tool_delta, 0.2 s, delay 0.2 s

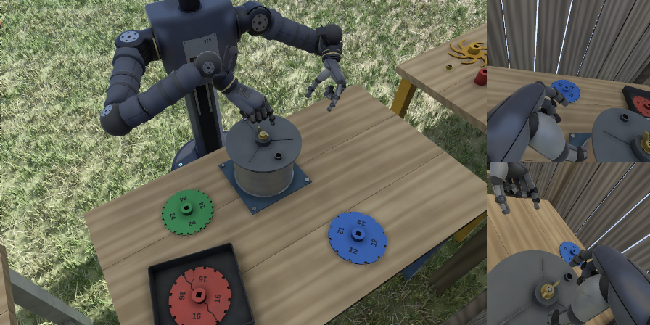R 2 735 747, 15 99 3, 88 -12 -45, 56, tips 17 -1 125, 15 95 126, 6 44 74, -10 40 66, -21 39 60. L 200 750 831, -57 64 -51, -66 0 75, 49, tips 15 -3 124, 15 -91 125, 6 -44 74, -10 -40 66, -22 -39 60. Base. Camera 1022, -4 79 62, 100 6 0

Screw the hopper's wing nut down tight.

R464454466478517500499t499501500i500499500l500500500 L500500500500500500501t500501500i500500500m500500500r500500500l500500500 B500500500
